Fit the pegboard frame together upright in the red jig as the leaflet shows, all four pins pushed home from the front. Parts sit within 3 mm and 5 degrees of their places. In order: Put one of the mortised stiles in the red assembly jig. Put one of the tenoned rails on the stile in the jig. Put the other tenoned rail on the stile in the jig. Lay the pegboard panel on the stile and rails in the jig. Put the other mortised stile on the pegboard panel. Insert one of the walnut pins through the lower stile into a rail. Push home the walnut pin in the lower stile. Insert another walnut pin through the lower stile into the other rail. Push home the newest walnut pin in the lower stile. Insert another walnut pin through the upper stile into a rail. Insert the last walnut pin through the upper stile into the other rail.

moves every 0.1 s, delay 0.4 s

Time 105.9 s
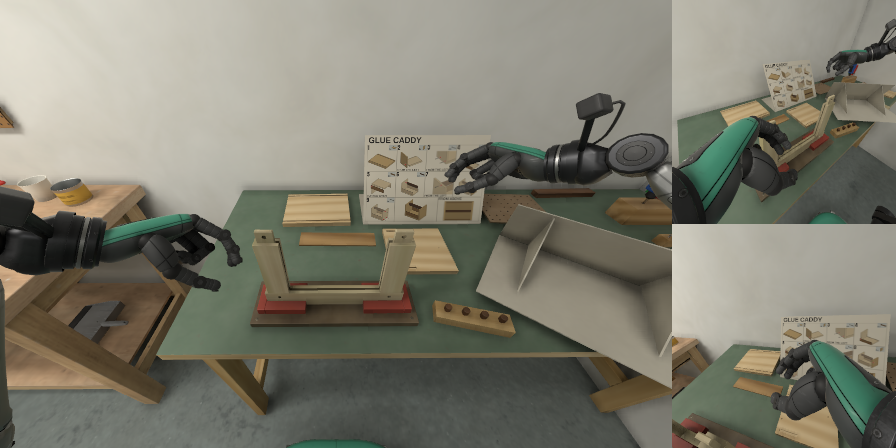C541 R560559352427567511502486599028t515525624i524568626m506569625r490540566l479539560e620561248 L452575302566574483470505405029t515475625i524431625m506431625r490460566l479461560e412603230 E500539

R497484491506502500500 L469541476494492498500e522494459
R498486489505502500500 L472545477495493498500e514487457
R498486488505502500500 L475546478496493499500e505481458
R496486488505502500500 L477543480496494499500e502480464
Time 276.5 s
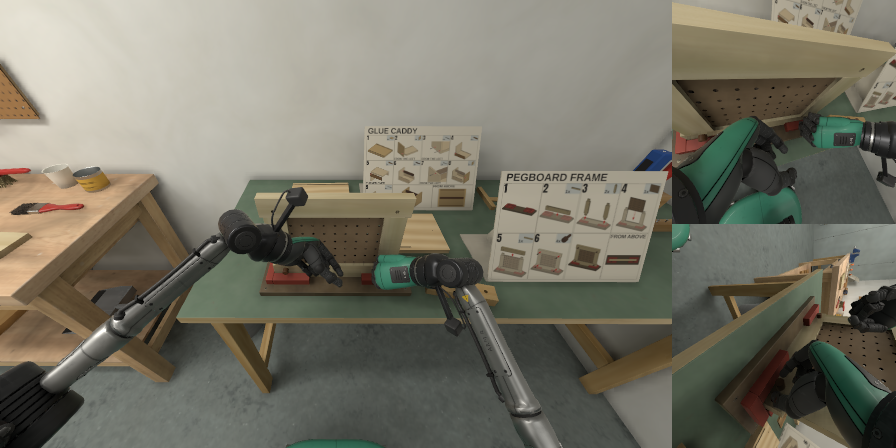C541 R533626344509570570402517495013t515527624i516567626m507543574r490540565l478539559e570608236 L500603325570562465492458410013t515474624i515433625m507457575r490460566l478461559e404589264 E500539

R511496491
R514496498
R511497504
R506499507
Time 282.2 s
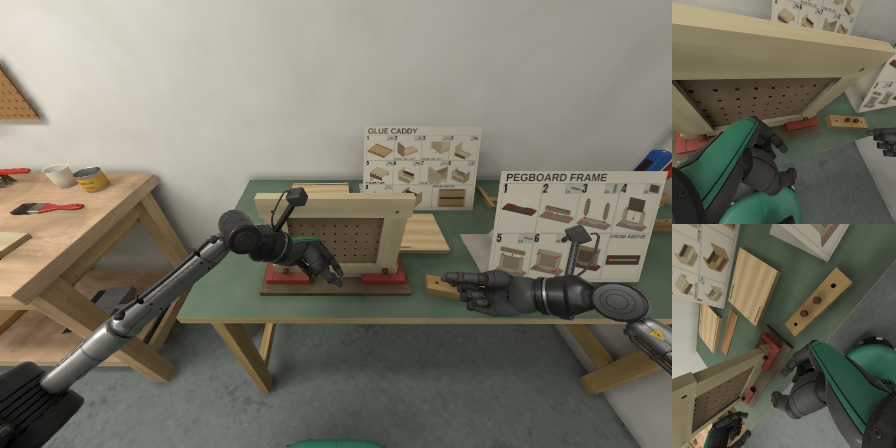C541 R558600321405516528528583547013t515527624i515567625m507543574r490540566l478539559e613576211 L500603325570562465492458410014t515474624i515433625m507457575r490460566l478461559e404589264 E500539

R505501493512488490500 L503500499500499501500
R505501493513487490500 L521504496500494501500
R505501493513487491500 L541507492500489500500
R506502493513488491500 L553510491501488501500
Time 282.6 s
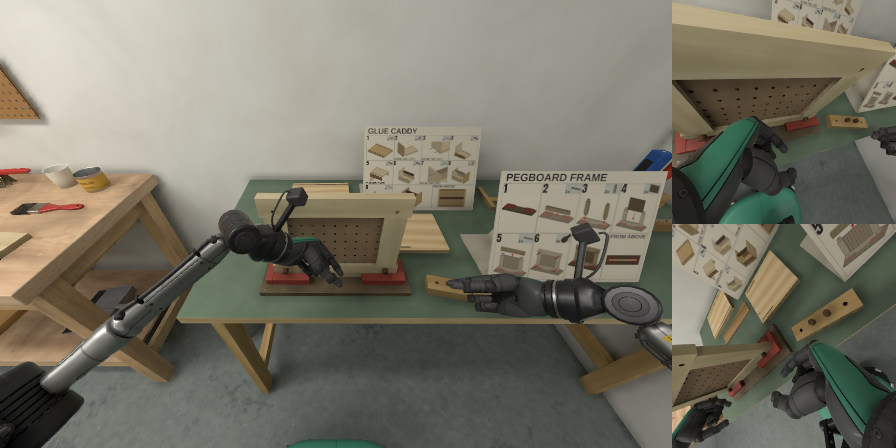C541 R559600317404525515528570566013t515527624i515567625m507543574r490540566l478539559e612576209 L500603325570562465492458410014t515474624i515433625m507457575r490460566l478461559e404589264 E500539

R506502493512488491500 L555510492502489502500
R505502493512488491500 L554511495504491503500
R505502494513488490500 L553512499506492503500e544508510
R506503494513488490500 L553513504508494503500e544504511
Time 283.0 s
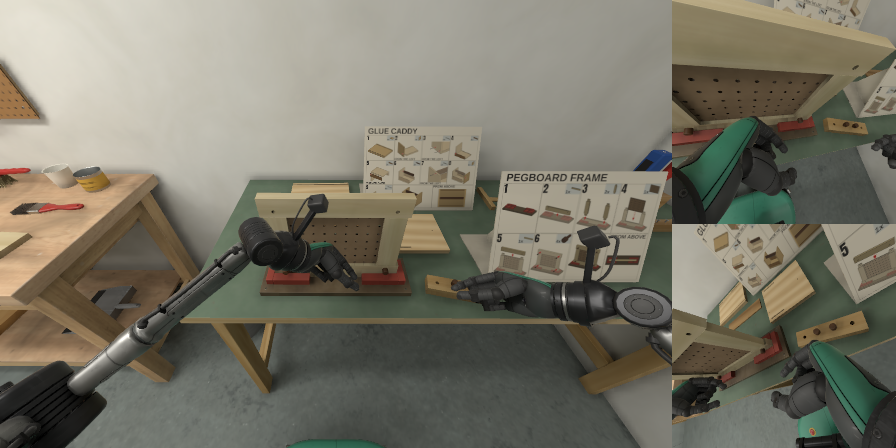C541 R562601314407536503523553582013t515527624i515567625m507543574r490540566l478539559e611577207 L513605323573563473503458410014t515474624i515432625m507457575r490460566l478461559e413593266 E500539

R506502494513488490500 L552513509510496503500
R506503494513488491500 L551514514511497503500
R506502495513488491500 L549514517512498503500
R506503495513488491500 L548514521513499503500e541491511
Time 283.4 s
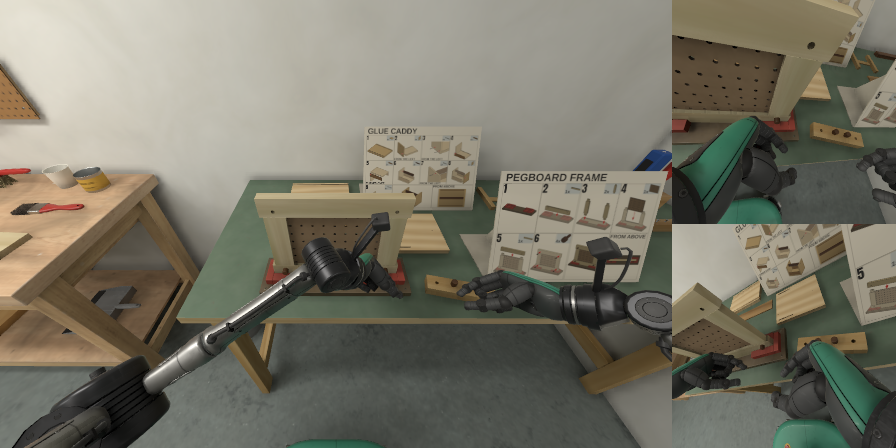C541 R564603311413549495514534593013t515527624i515567625m507543574r490540566l478539559e610578206 L535611323572568486515465408014t515474624i515432625m507457575r490460566l478461559e431597270 E500539

R506503495512489491500 L548513523514500502500e536482519
R504502496507493494500 L547511525516501501500e534472526
R501500499503497498500 L543509524516502501500e532469525
L526505517511502501500e522478515
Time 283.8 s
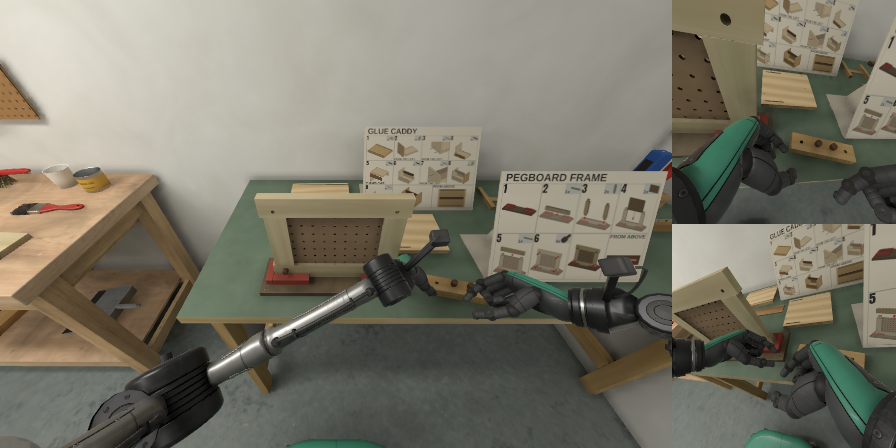C541 R567605309422562491501516599013t515527624i515567625m507543574r490540566l478539559e609579205 L555616330570572498518480404014t515474624i515432625m507457575r490460566l478461559e449596274 E500539

R500500500500500500500 L509502508
hold
L498500500
hold
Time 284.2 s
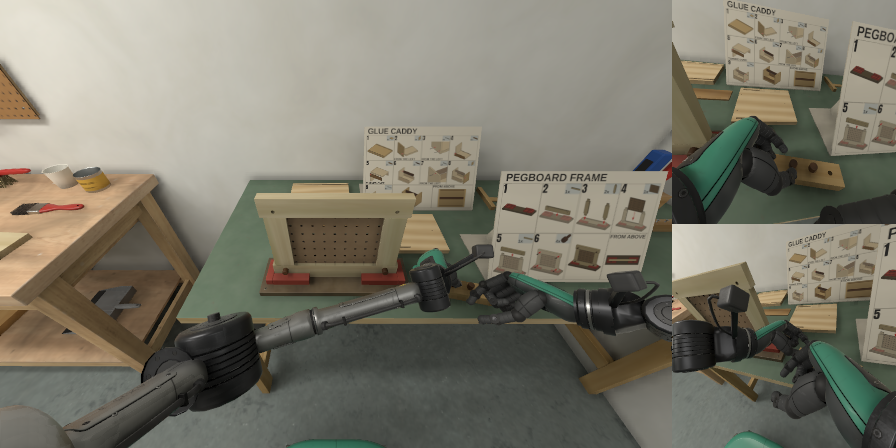C541 R568605308425566491495509599013t515527624i515567625m507543574r490540566l478539559e608579204 L572620339568572511516500401014t515474624i515432625m507457575r490460566l478461559e462585282 E500539

hold
hold
L500501501
hold
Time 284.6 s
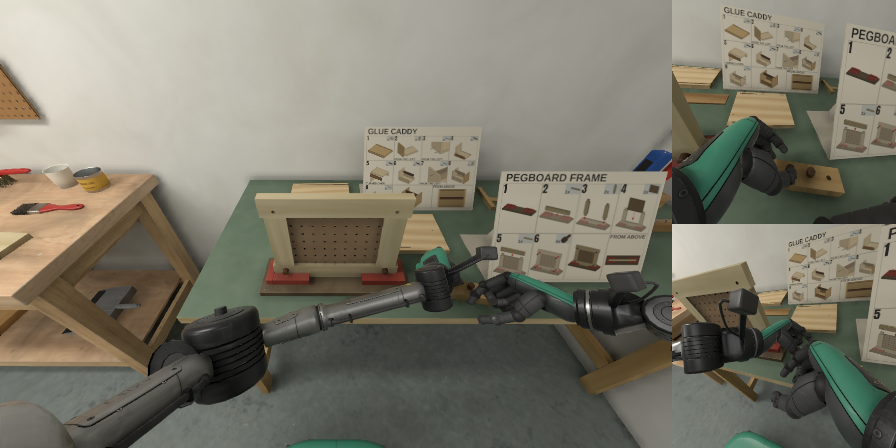C541 R568605308426566491496509599013t515527624i515567625m507543574r490540566l478539559e608579204 L572620340569572511516500401014t515474624i515432625m507457575r490460566l478461559e462585282 E500539

hold
hold
L502506499e502497503
L505513499e504493505
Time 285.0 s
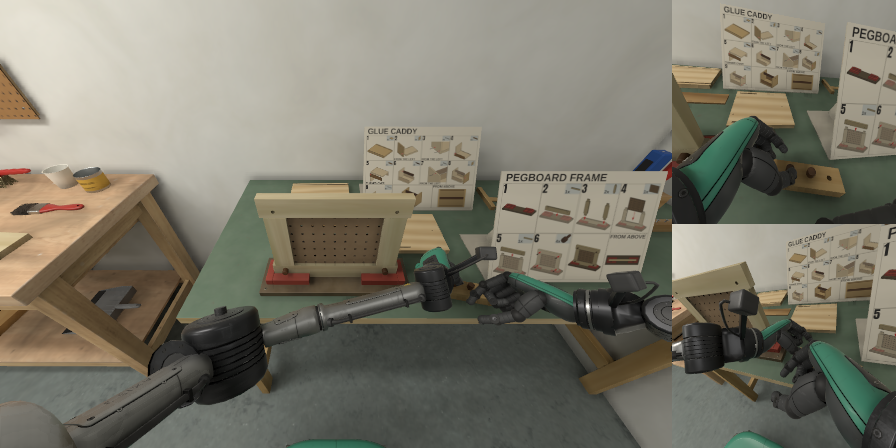C541 R568605308426566491496509599013t515527624i515567625m507543574r490540566l478539559e608579204 L572620340569572511516500401014t515474624i515432625m507457575r490460566l478461559e462585282 E500539

L506516499e506492505
L505515500e506492504
L502514500e504496501
L500511500
L500507499
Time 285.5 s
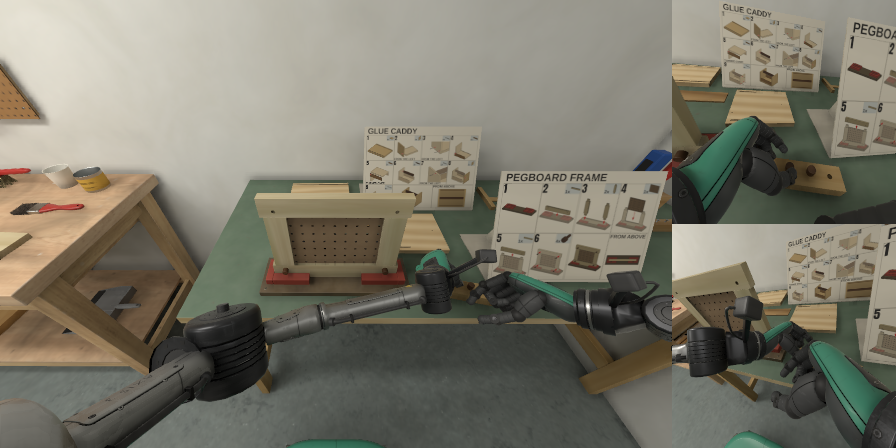C541 R568605308426566491496509599013t515527624i515567625m507543574r490540566l478539559e608579204 L574624340569572511516500401014t515474624i515432625m507457575r490460566l478461559e464583284 E500539

hold
L500500500
hold
hold
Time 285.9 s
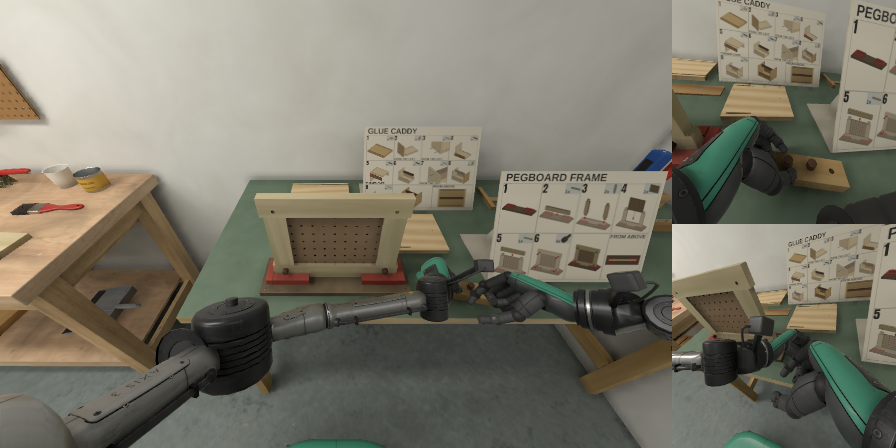C541 R568605308426566491496509599013t515527624i515567625m507543574r490540566l478539559e608579204 L574629340569572511516500401014t515474624i515432625m507457575r490460566l478461559e465582283 E500539

hold
hold
L500499499
hold
L500499500
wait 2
Lt500496500i500505500
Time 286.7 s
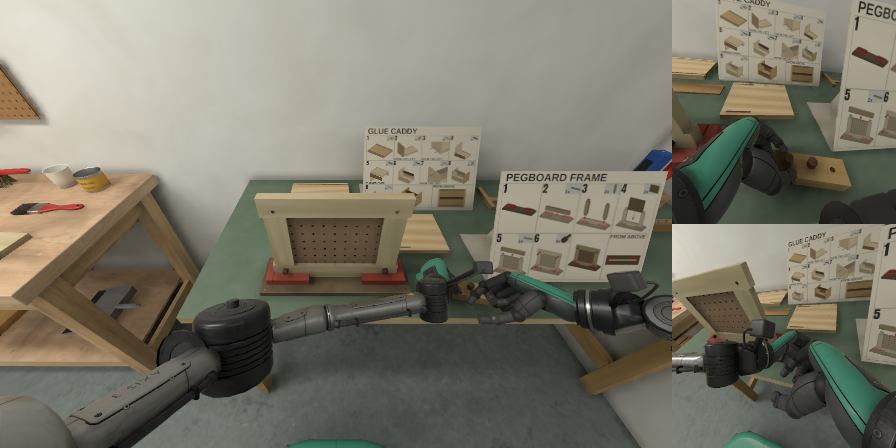C541 R568605308426566491496509599013t515527624i515567625m507543574r490540566l478539559e608579204 L574629339569572511516500401014t515474624i515432625m507457575r490460566l478461559e465582283 E500539

hold
Li500505500
Lt500497500i501506500
Lt500497500i501505500
Lt500497500i501506500
Lt500499501i500501500
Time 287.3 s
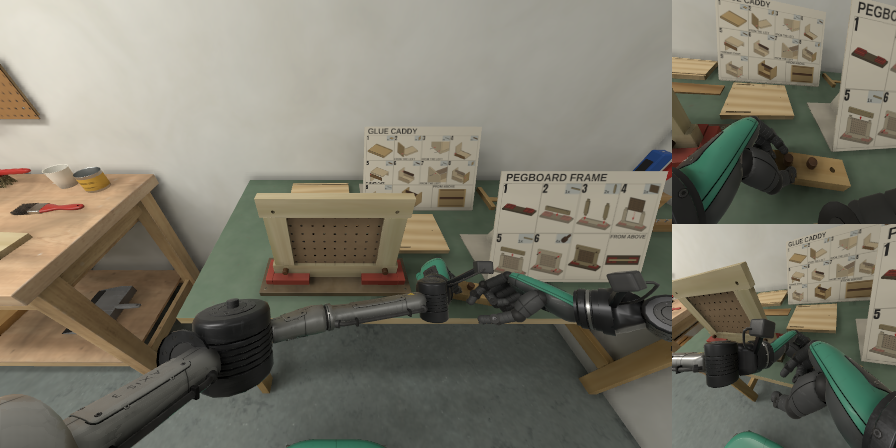C541 R568605308426566491496509599013t515527624i515567625m507543574r490540566l478539559e608579204 L574629339569572511516500401008t515470624i515437626m507457575r490460566l478461559e465582283 E500539

Lt500497499i500505498m499500499
Lt501493498i501509497m500500497r500500497l501499498
Lt501492497
Lt501491497i502509497m500500497r500500497l501500497
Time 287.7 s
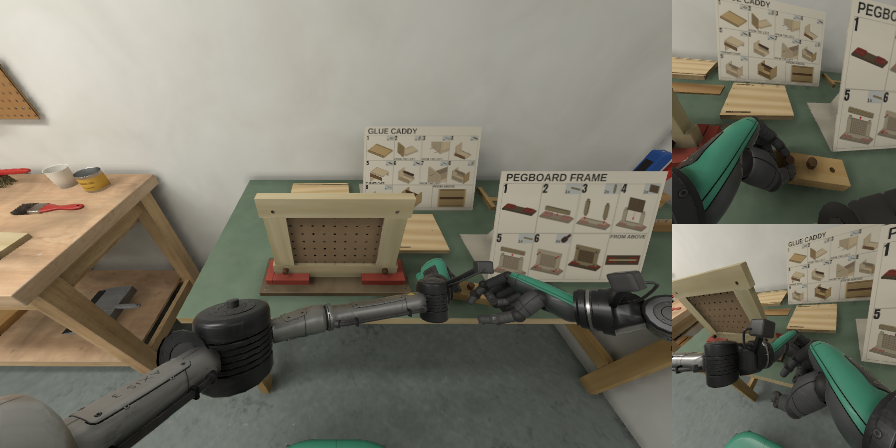C541 R568605308426566491496509599013t515527624i515567625m507543574r490540566l478539559e608579204 L574629339569572511516500401004t515468624i516441626m507457575r490460566l478461559e465582283 E500539

Lm500500497r500500497l500500498
Lm500500497r500500497l500500498
Lm500500497r500500497l500500498
hold
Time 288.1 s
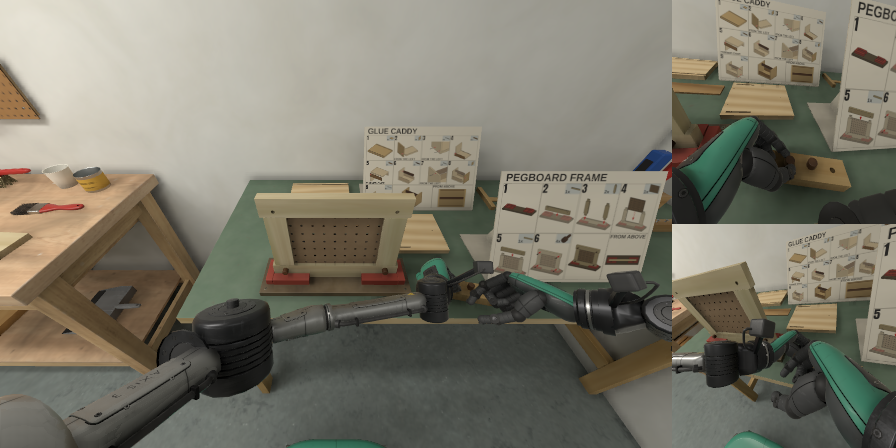C541 R568605308426566491496509599013t515527624i515567625m507543574r490540566l478539559e608579204 L574629339569572511516500401003t515468624i516442626m507457572r490460563l479460558e465582283 E500539

L499492500m500500497r500499497l500499498
L499477500e494489512
L498462500501500500500t501492498m500500497r500499498l500499498e490481518
L496453499504500500500e488480518
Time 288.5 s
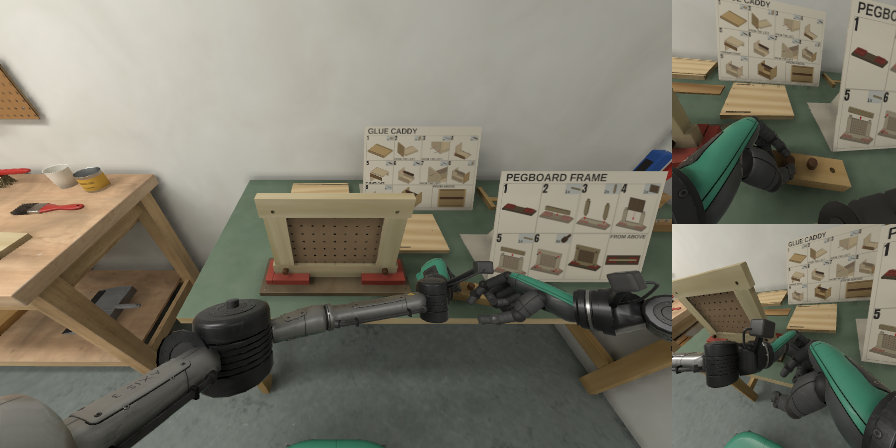C541 R568605308426566491496509599013t515527624i515567625m507543574r490540566l478539559e608579204 L574629339569572511516500401003t515468624i517442625m506456568r490460560l479460555e465582283 E500539

L494448498506501501500m500499497r499499498l500499498e486483515
L493444498507501501500e487477518
L491444498508501501500e487471519
L490444498510501501500e487472517
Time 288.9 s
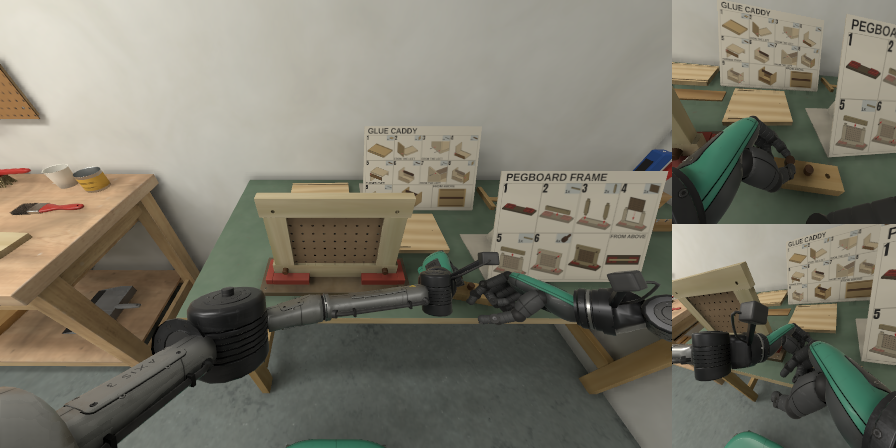C541 R568605308426566491496509599013t515527624i515567625m507543574r490540566l478539559e608579204 L574618339569572512516502401003t515468624i517442625m507456565r490459558l478459553e462576289 E500539

L489445498511501501500
L488445498512501501500
L488444497513501501500
L486445498514501501500
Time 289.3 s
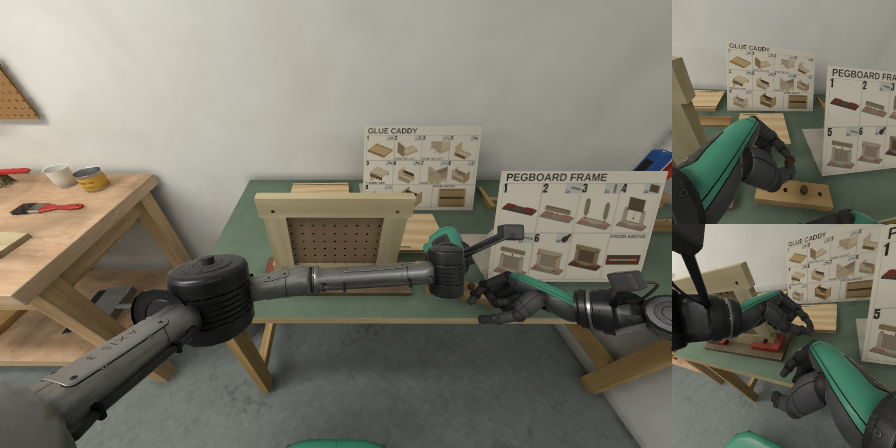C541 R568605308426566491496509599013t515527624i515567625m507543574r490540566l478539559e608579204 L571596339568571519515512402004t515468624i517443625m507455563r490458556l478458551e456566296 E500539

L485447497515502501500
L483447497517502501500e483479507
L482450496518502501500e481477507
L481455496519502501500e481480505
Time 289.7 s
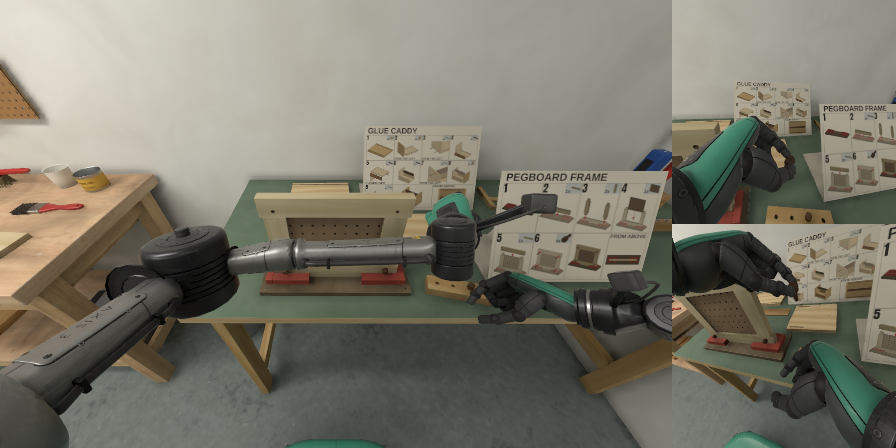C541 R568605308426566491496509599013t515527624i515567625m507543574r490540566l478539559e608579204 L566573338567567530513529405004t515468624i517443625m507455563r490458556l478458551e451560299 E500539

L481464496519502502500e480486503
L481470497519502501500e479488501
L481478497519501501500
L480486497519501501500
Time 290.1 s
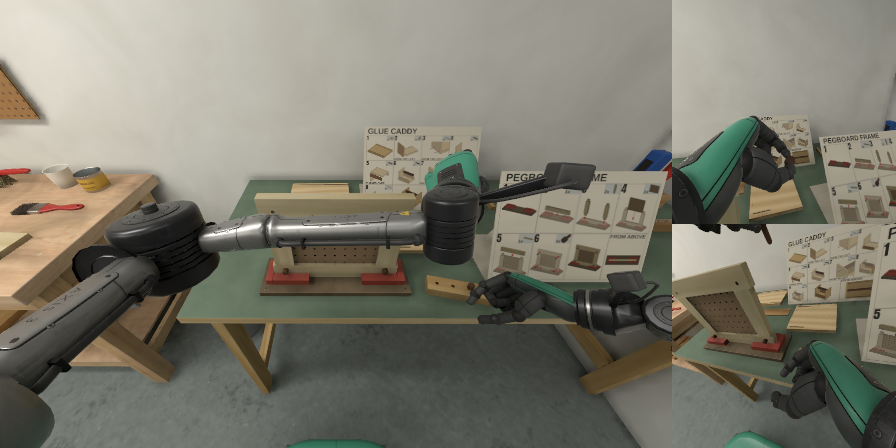C541 R568605308426566491496509599013t515527624i515567625m507543574r490540566l478539559e608579204 L559552337567560544510551415004t515468624i517443625m507455563r490458556l478458551e444552302 E500539

L480495497520502501500
L480503497520502501500e474504495
L481512497519502501500e476506494
L481519497519502501500
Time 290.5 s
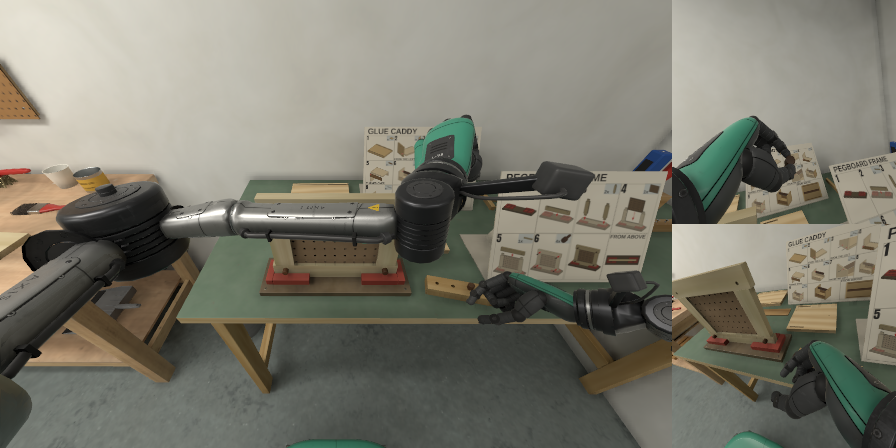C541 R568605308426566491496509599013t515527624i515567625m507543574r490540566l478539559e608579204 L551541336567547557507573432004t515468624i517443625m507455563r490458556l478458551e435548302 E500539

L481529497519502502500
L480537498519502502500e480518490
L481545498518502501500e485519490
L483551498517502501500e492522490
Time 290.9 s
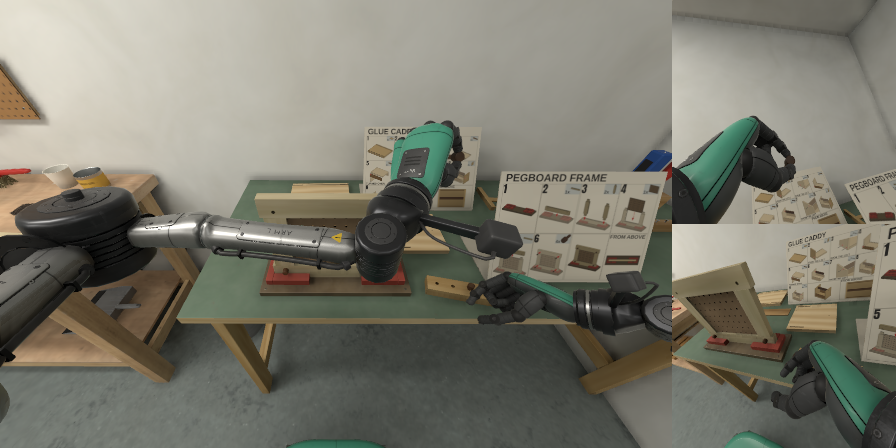C541 R568606308426566491496509599013t515527624i515567625m507543574r490540566l478539559e608579204 L543542336568531566504589454004t515468624i517443625m507455563r490458556l478458551e425551300 E500539

L486555498515502501500e498522491
L489557498512501501500t501491498i500508498r500499500e504521493
L492545498508501500500e507517496
L497523499504501500500
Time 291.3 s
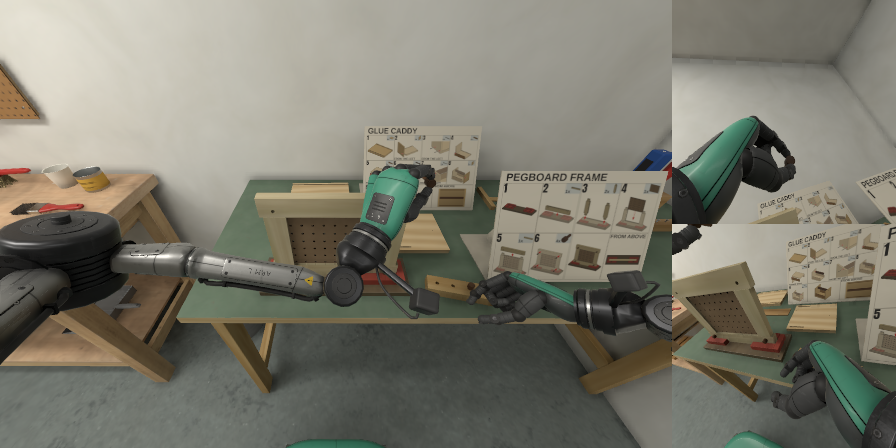C541 R568605308426566491496509599013t515527624i515567625m507543574r490540566l478539559e608579204 L535557335569515571501598478004t516468624i517443625m507455563r490458556l478458551e418559296 E500539

hold
Lt501494498i501508497
Lt501496499i501505498m500500501r500500501l501500501
L499500502t501497499m500500503r500501502l501501502
